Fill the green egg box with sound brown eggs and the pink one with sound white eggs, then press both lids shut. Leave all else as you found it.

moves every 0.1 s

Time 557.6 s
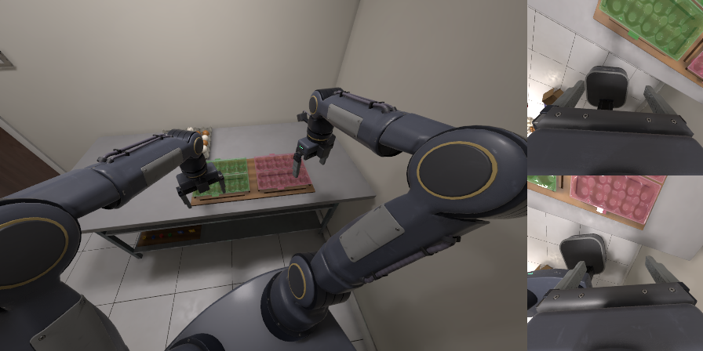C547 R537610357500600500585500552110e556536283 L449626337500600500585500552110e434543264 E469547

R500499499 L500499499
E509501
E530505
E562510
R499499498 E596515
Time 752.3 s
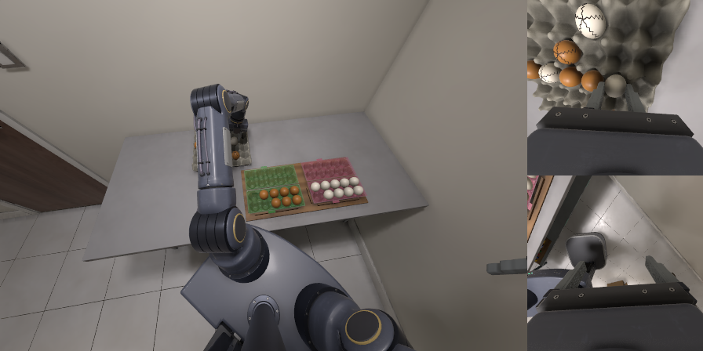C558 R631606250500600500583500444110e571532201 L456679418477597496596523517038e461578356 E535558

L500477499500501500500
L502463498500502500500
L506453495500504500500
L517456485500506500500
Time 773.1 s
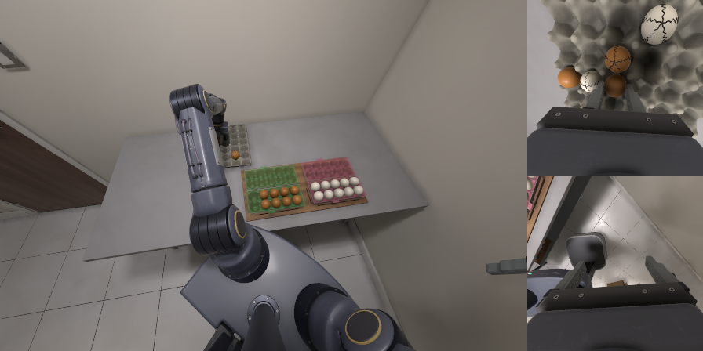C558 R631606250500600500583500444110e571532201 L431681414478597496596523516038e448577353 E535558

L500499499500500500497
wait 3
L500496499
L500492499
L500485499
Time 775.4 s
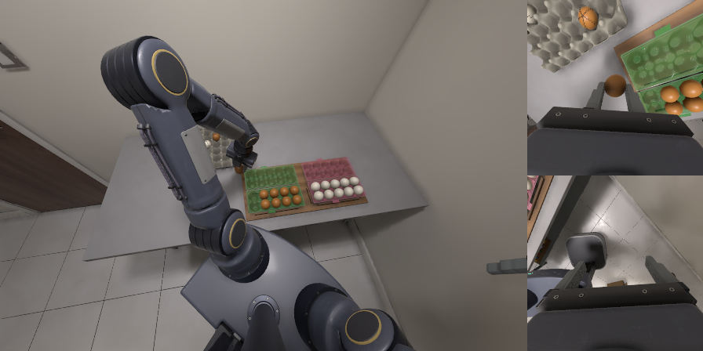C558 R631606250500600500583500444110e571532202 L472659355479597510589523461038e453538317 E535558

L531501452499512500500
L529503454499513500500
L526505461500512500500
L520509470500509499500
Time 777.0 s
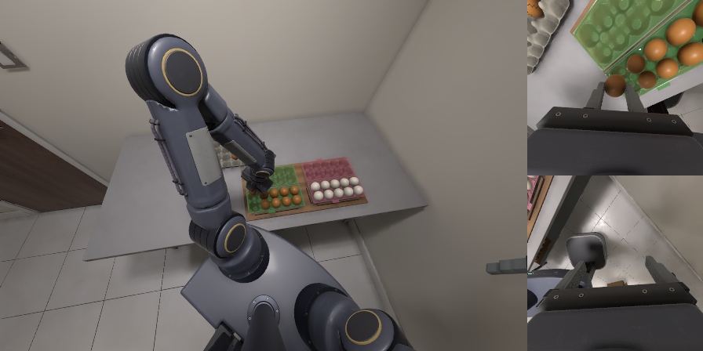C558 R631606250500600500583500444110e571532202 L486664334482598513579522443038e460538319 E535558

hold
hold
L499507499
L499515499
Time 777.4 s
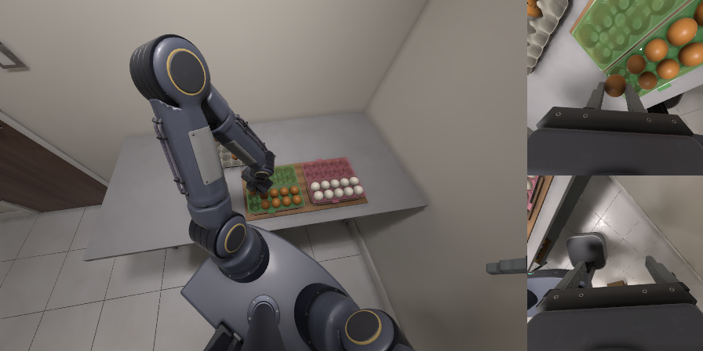C558 R631606250500600500583500444110e571532202 L486666335482598513579522443038e461539320 E535558

L498525500
L499530500
L499528499
L499520499501500500506
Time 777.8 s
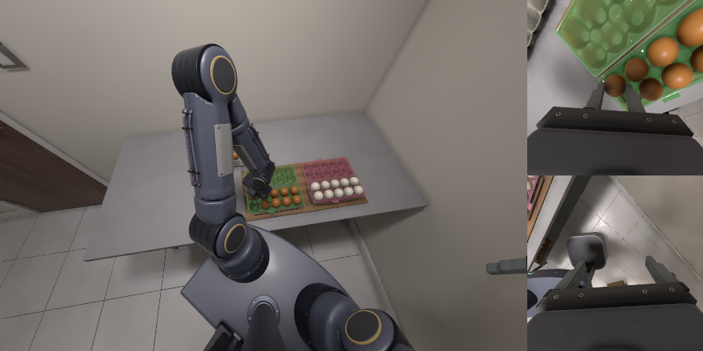C558 R631606250500600500583500444110e571532202 L486677334482597513579522443038e470546331 E535558

L499510499
hold
hold
hold
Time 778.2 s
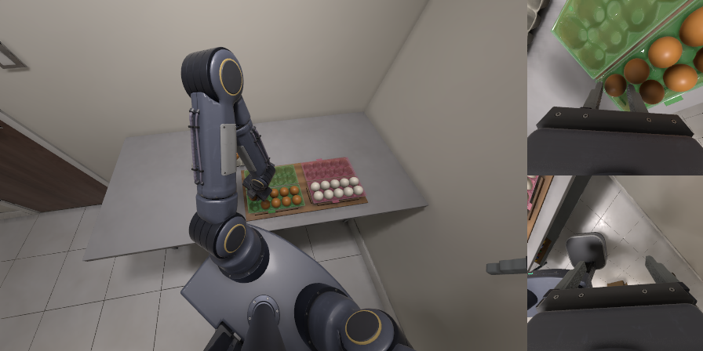C558 R631606250500600500583500444110e571532202 L486679334482597514579523443044e473548334 E535558

hold
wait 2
L499491500
L497481501500501500500
L490471508499503499500
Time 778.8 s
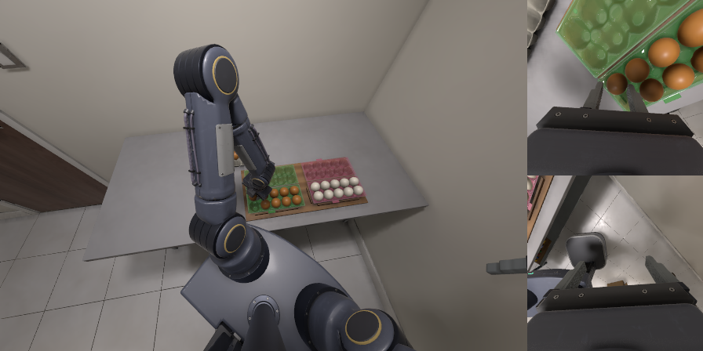C558 R631606250500600500583500444110e571532202 L486676335482597514579523443044e470545330 E535558

L481468517498505499500
L472477527498509499500
L468489532497513498500
L463497536497514498500
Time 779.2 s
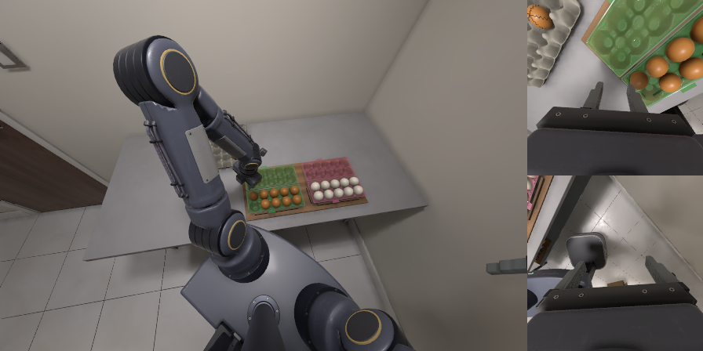C558 R631606250500600500583500444110e571532202 L476666345486598512572519433044e455539318 E535558

L461499537497512499500
L459499539498511499500
L460499539498511499500
L459499539498511499500
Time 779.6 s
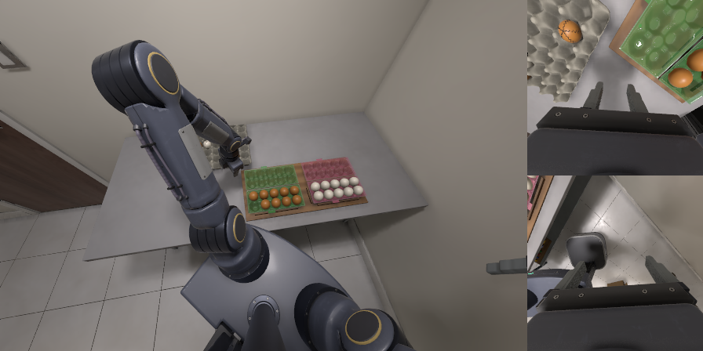C558 R631606250500600500583500444110e571532202 L459666360490599510561514422044e447541318 E535558

L460500538497511499500
L460500539498511499500
L458499540498511498500
L459499539498511498500e477520513
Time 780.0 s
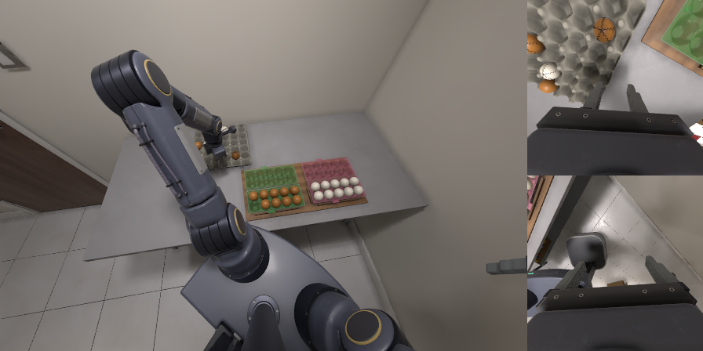C558 R631606250500600500583500444110e571532202 L442666376493599508549510413044e440547323 E535558

L460500538498510499500
L459500538498510499500
L461499538498511499500
L460499538498511499500
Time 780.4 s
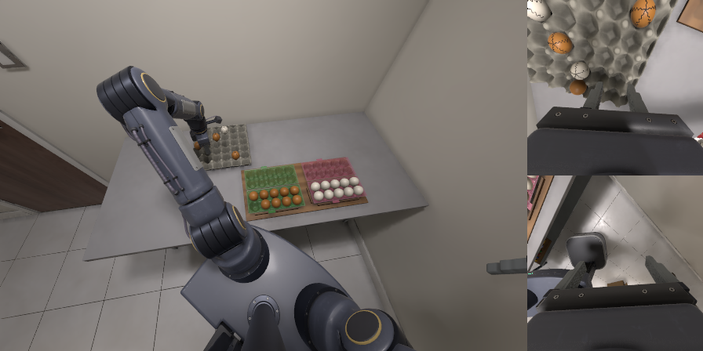C558 R631606250500600500583500444110e571532202 L426666392497600504536505407044e431557330 E535558

L461500537498511498500
L463504534498511498500
L467508531498511499500
L478512521498508500500
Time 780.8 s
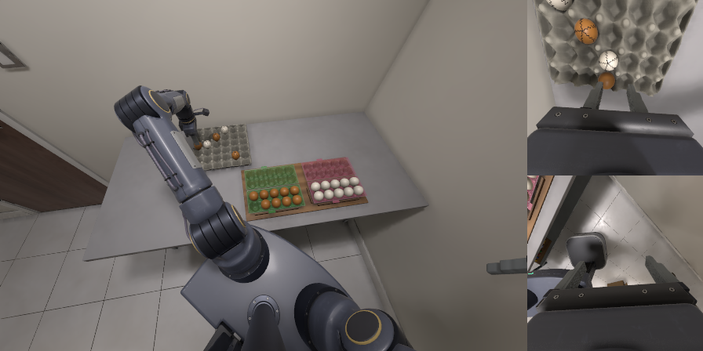C558 R631606250500600500583500444110e571532201 L410668406500600501520501402044e425572338 E535558

L488514511499504500500
L495509504
L498503501501501500500
hold
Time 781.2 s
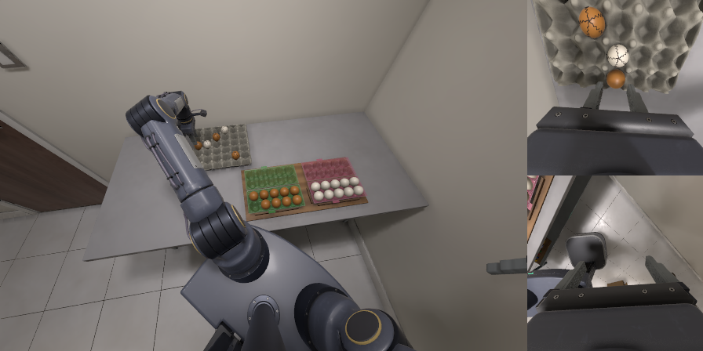C558 R631606250500600500583500444110e571532201 L407672410501600500516499401044e424579342 E535558

hold
hold
hold
L501498498
L501497498
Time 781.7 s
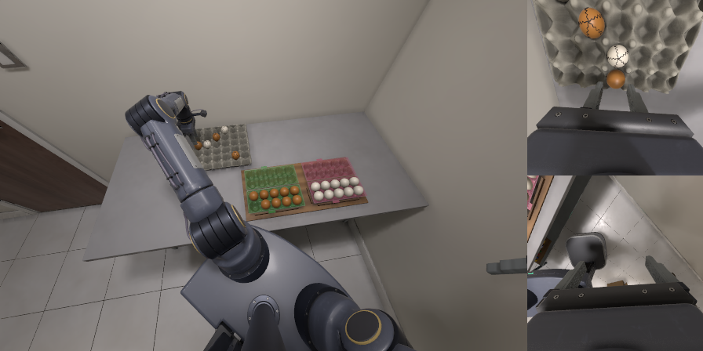C558 R631606250500600500583500444110e571532201 L407672410500600500516500401044e424579341 E535558

hold
hold
hold
L501507499
L501515498500499501500
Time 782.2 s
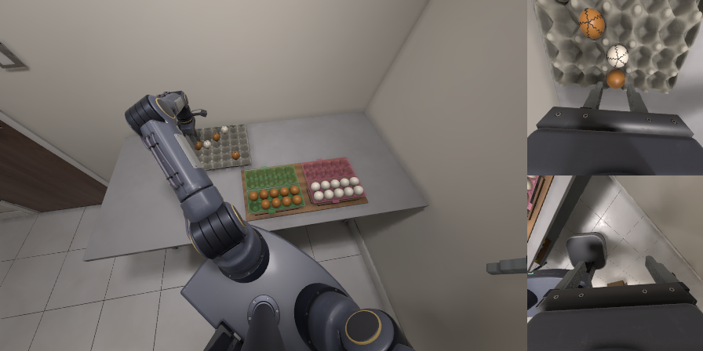C558 R631606250500600500583500444110e571532202 L407673410500600500516500401044e424579342 E535558

L501519498
L501517498
L501513498
L500506498
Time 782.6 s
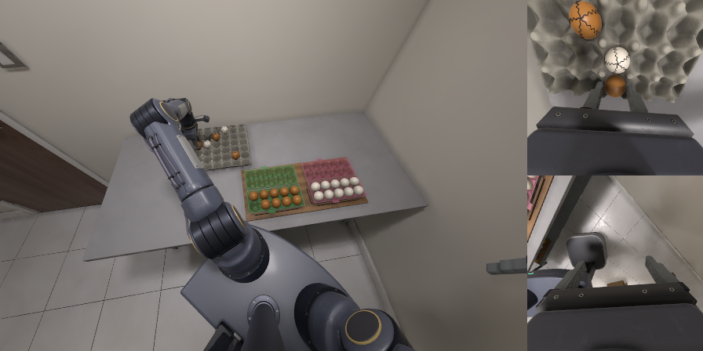C558 R631606250500600500583500444110e571532201 L408680409500600500517500401044e424583343 E535558

L499502499
hold
L500499499
L501498499500500500497
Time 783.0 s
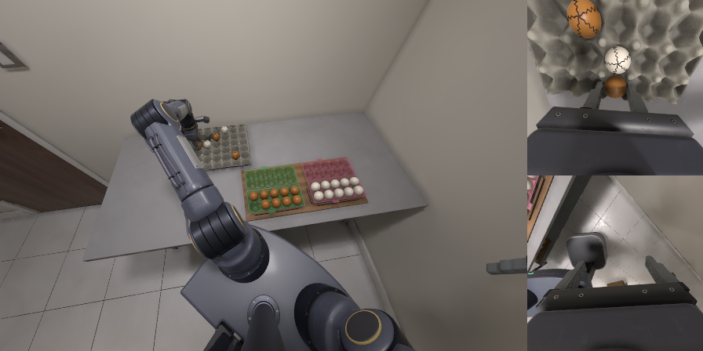C558 R631606250500600500583500444110e571532201 L407681409500600500517500401044e424583343 E535558

hold
L500499499
hold
L500499499501500500497
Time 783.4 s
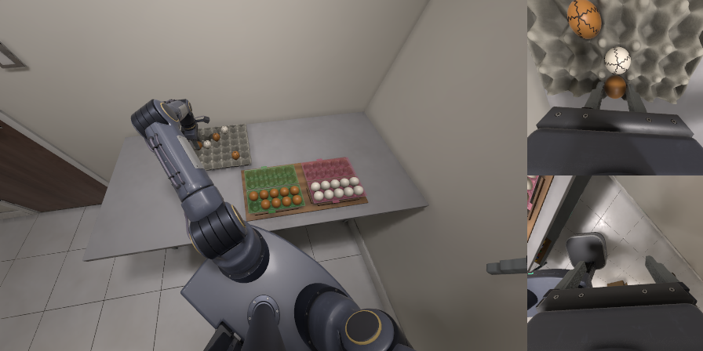C558 R631606250500600500583500444110e571532201 L408681409500600500517500401039e424583344 E535558

hold
hold
hold
L500496499
L500493499
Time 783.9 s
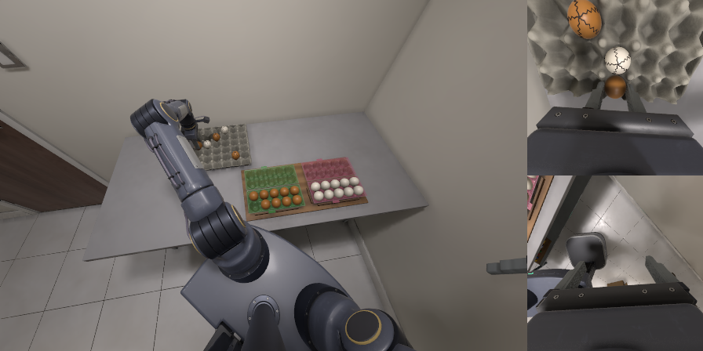C558 R631606250500600500583500444110e571532201 L408681409500600500517500401039e424583343 E535558

L500486498
L500478498
L501463497500498500500
L505453494500496500500
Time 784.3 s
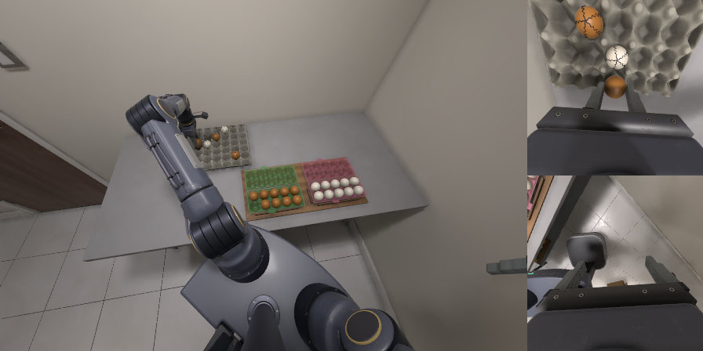C558 R631606250500600500583500444110e571532201 L408672409499600500518500402039e425578341 E535558

L515456484500493500500
L525468472500491499500
L532483463500490499500e508462474
L535493459499489500500
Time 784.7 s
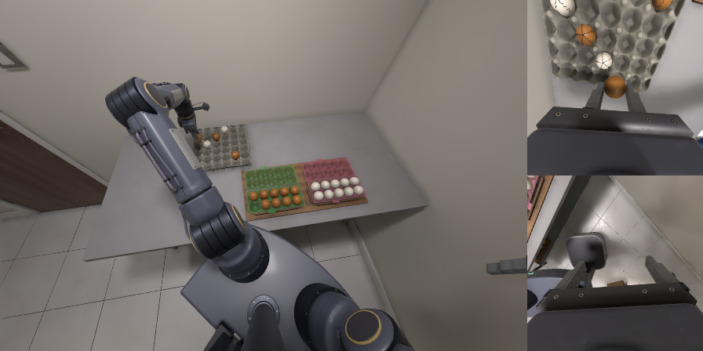C558 R631606250500600500583500444110e571532202 L417659400500600501529501404039e428561332 E535558

L537499456499489500500
L538500457500490500500
L538500457500490499500
L538500456500490499500
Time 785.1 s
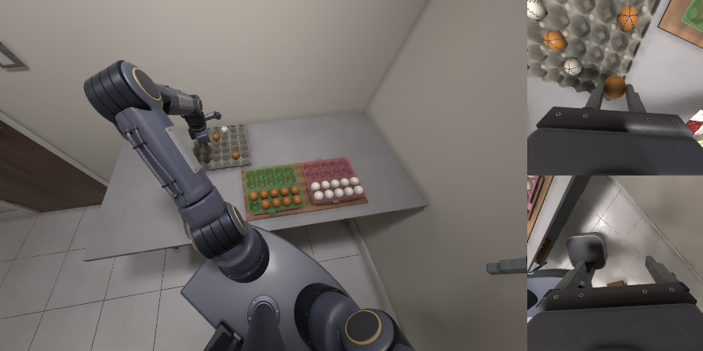C558 R631606250500600500583500444110e571532202 L432659383500600501543501410039e434549323 E535558

L539500456499490500500
L539500456499491500500
L538500457499491499500
L538501456500491499500
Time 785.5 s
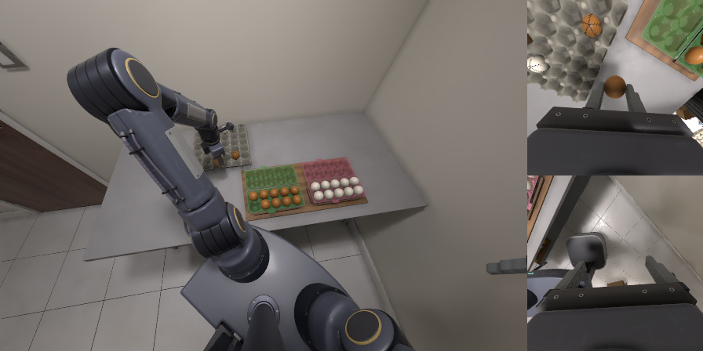C558 R631606250500600500583500444110e571532202 L449659365500600500555500417039e440541314 E535558

L538501457500490500500
L538501456500490500500
L538500457499490499500
L538500457499491499500
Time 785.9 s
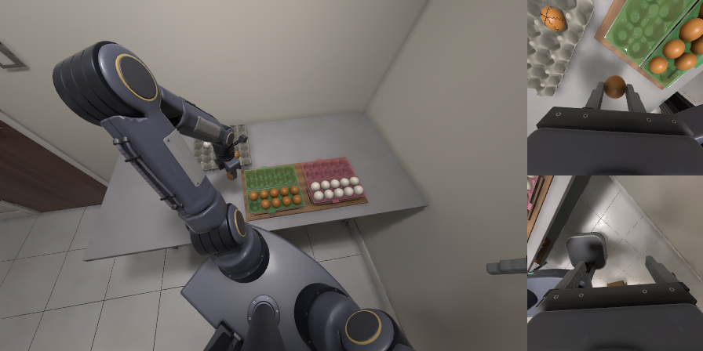C558 R631606250500600500583500444110e571532202 L465660348500600500566500425039e444537308 E535558

L539500457500491500500
L538501457500490500500
L536503459500489499500
L532506463499489499500
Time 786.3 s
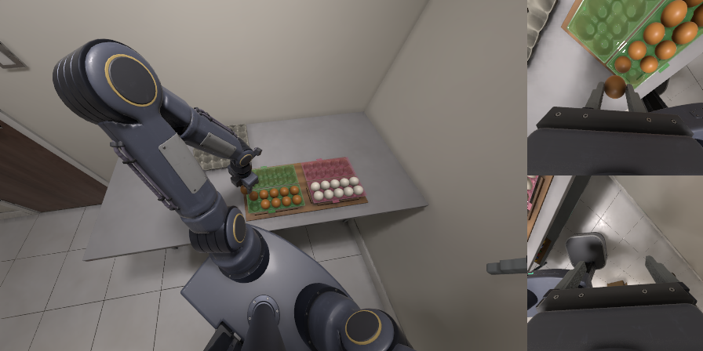C558 R631606250500600500583500444110e571532202 L480660331500600501576501435039e447535306 E535558

L524510472499492499500
L516511483499495499500e509507523
L507508492e504506516
hold
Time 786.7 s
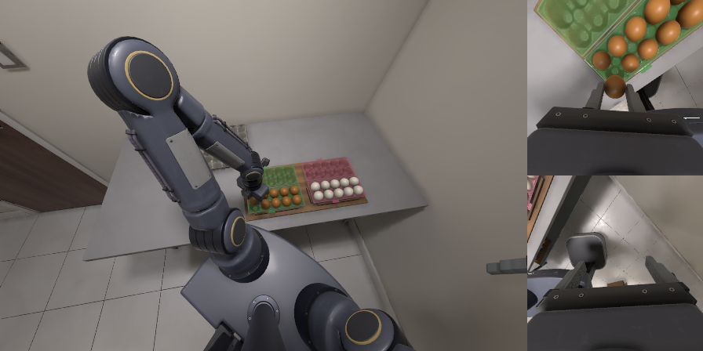C558 R631606250500600500583500444110e571532202 L488664323500600500581500441039e450538314 E535558

hold
hold
hold
hold
L499500500
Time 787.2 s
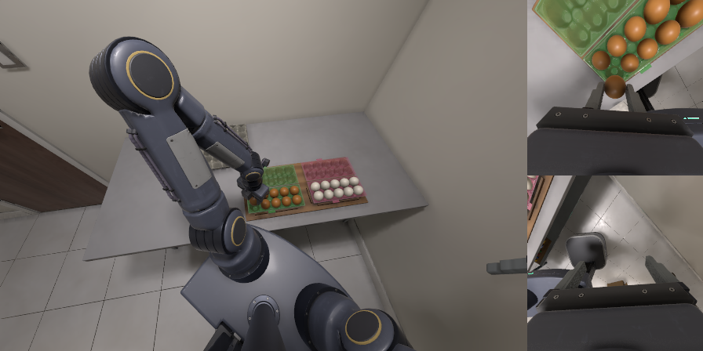C558 R631606250500600500583500444110e571532202 L488664323501600500581499441039e450538314 E535558

L498501500
hold
hold
hold
L500507500
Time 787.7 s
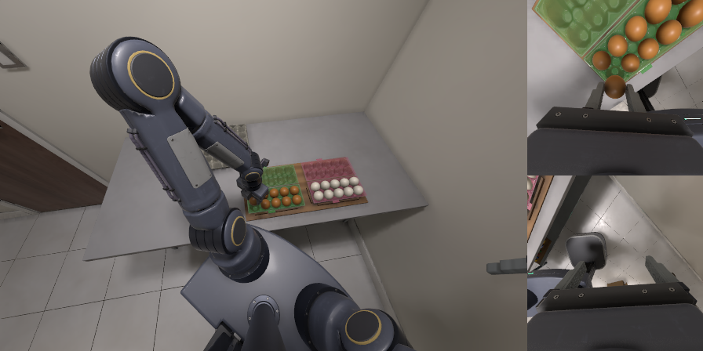C558 R631606250500600500583500444110e571532202 L488665323501600500581499441039e450538314 E535558

L500515500
L500524500501500501500
L499530500
L500527499
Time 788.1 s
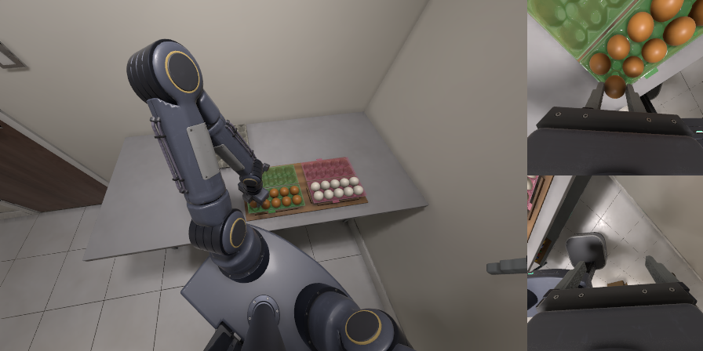C558 R631606250500600500583500444110e571532202 L488674323500600500581501441039e458543327 E535558

L500520499500500500504
L500510499
hold
hold
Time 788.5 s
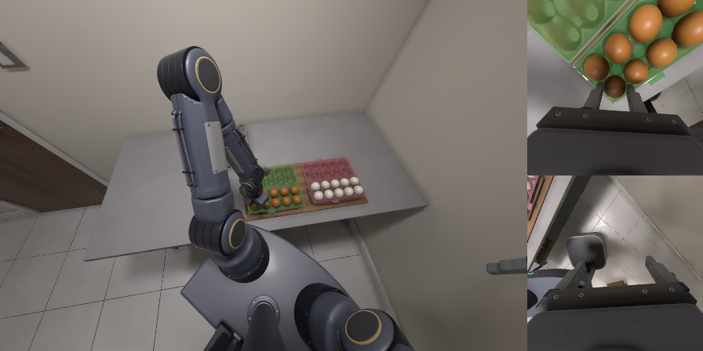C558 R631606250500600500583500444110e571532202 L488680323500600500581500441043e462548333 E535558

hold
hold
L499491500
L499482502
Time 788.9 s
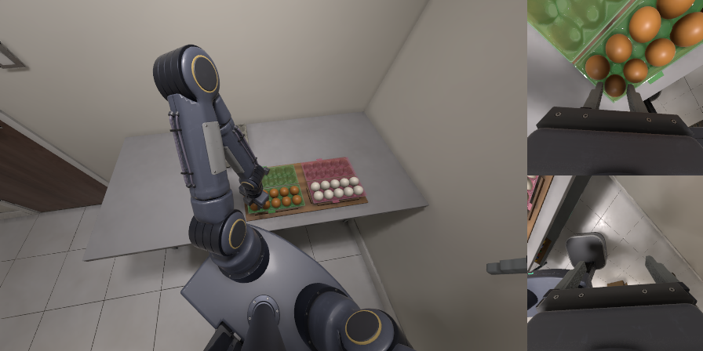C558 R631606250500600500583500444110e571532202 L488677323499600500581501441043e461547332 E535558

L499474506499497500500e475483472
L500472511497494501500e472486472
L501472516495491501500
L504479520493489501500
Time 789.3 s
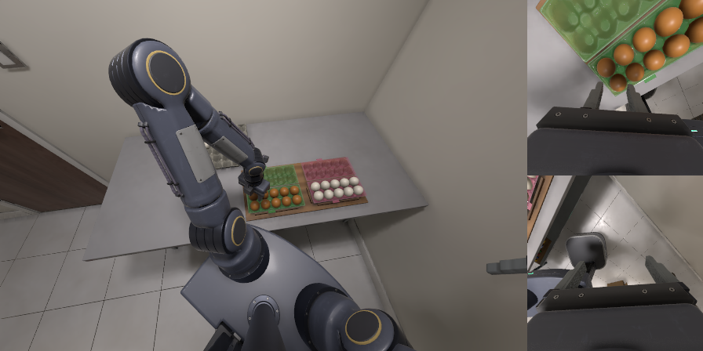C558 R631606250500600500583500444110e571532202 L488666329499600496586499449043e452541320 E535558

L505487527491486502460
L505494538491485502460
L506498548491485502460
L506500552492485502500
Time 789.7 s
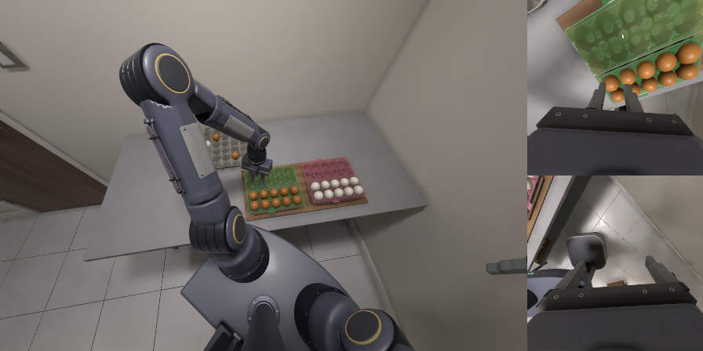C558 R631606250500600500583500444110e571532202 L491664346498598482595496469026e451544326 E535558

L507500553492485502467
L507499553492485502500
L507499552492485502500
L507500549492484502500e508531531
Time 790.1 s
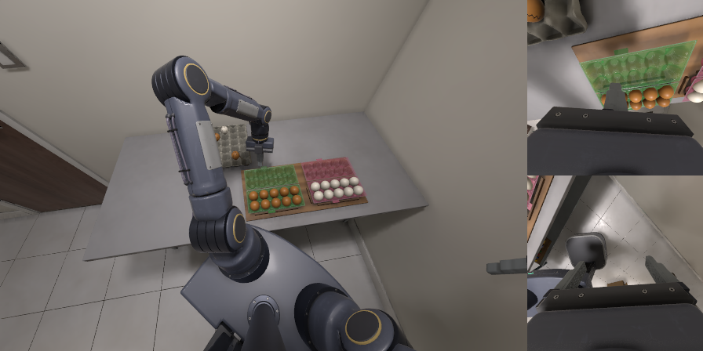C558 R631606250500600500583500444110e571532202 L493664368501595470600496491000e454555339 E535558

L506503542492485502500
L505513537493486502500
L505522532494487502500
L504525519495490502500
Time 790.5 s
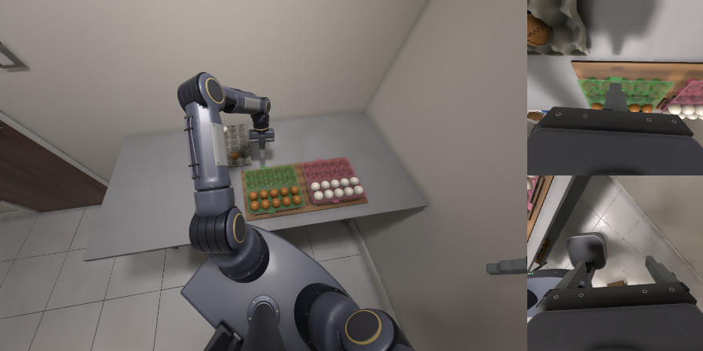C558 R631606250500600500583500444110e571532201 L496670382505592460599499511000e458569350 E535558

L502521507497493501500
L500512500
L499504499500499500500
hold
